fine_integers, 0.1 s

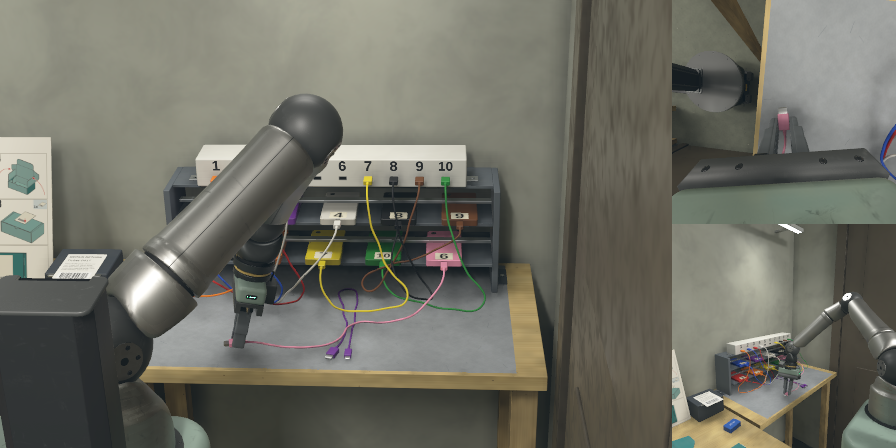R 517 -67 36, -5 24 -97, 98 20 0, 15. Camera -1127 -412 978, 91 9 -40, 9 -100 -3
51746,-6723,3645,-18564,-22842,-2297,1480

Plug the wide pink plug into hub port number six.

52311,-7284,7545,-19280,-22295,-2385,30
